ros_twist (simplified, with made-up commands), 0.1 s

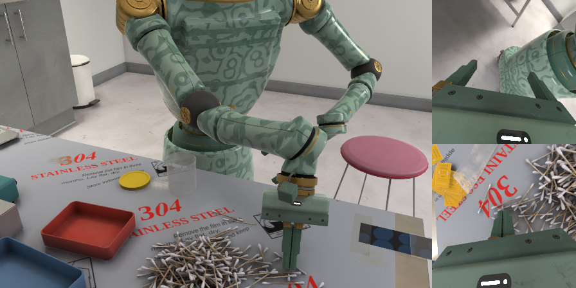R 746 -131 646, 36 -24 -90, -52 -86 2, 1. L 324 79 560, -31 -70 -65, -95 21 23, 110. Camera 1153 -435 1134, -82 33 -46, 38 93 0

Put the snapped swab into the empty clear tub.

right_twist: {linear: {x: -0.006, y: 0.003, z: 0.017}, angular: {x: 0.31, y: 0.51, z: 0.00}}
right_gripper: {position: 0.000}
left_twist: {linear: {x: 0.000, y: 0.000, z: 0.000}, angular: {x: 0.00, y: 0.00, z: 0.00}}
left_gripper: {position: 0.110}
